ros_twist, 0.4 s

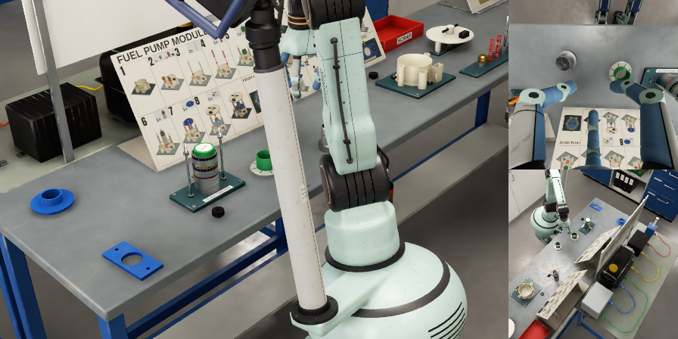R 265 -170 191, 1 2 -100, 49 87 2, 57, tips 0 -37 146, 32 18 146, -32 19 146. Base. Camera -821 972 910, 64 -57 -51, -69 -72 -5

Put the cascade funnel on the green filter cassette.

twist: {linear: {x: -0.029, y: -0.149, z: -0.135}, angular: {x: 0.00, y: 0.00, z: 0.00}}
gripper: {position: 0.058}
thumb: {thumb_x: 0.000, thumb_y: 0.000, thumb_z: 0.000}
index: {index_x: 0.000, index_y: 0.000, index_z: 0.000}
middle: {middle_x: 0.000, middle_y: 0.000, middle_z: 0.000}
cmd_vel: {linear: {x: 0.000, y: 0.000}, angular: {z: 0.000}}
